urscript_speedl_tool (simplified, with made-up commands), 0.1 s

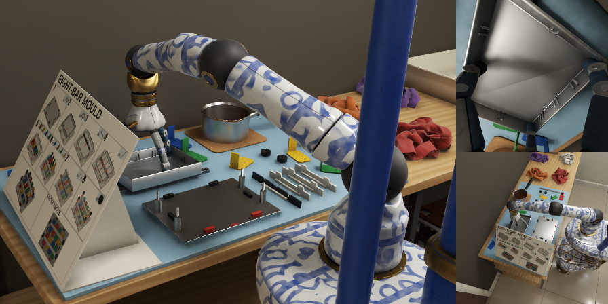R -169 669 1400, 5 100 -5, -58 7 81, 142, tips 0 -85 143, 81 44 140, -79 42 142. Base. Camera 701, 2 41 91, 100 -4 0

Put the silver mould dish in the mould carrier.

speedl(in_tool([-0.004, -0.008, -0.019, 0.00, 0.00, 0.00]), a=5)
rq_move(0)
set_thumb([0.000, -0.012, -0.013])
set_index([0.014, 0.017, -0.005])
set_middle([-0.020, 0.009, -0.015])
set_base([0.000, 0.000, 0.00])
